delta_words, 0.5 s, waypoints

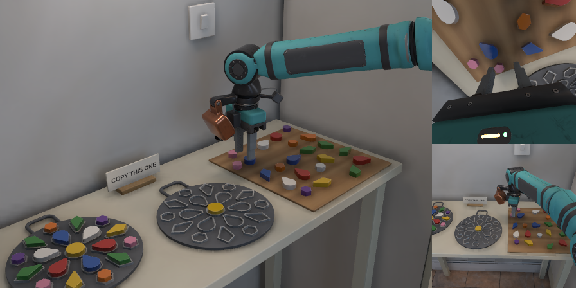R 63 540 1121, 0 100 0, 53 0 -85, 41. Camera 597, -1 42 91, 100 2 0

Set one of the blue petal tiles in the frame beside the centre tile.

R right 14 down 10 away 35 ccw 15
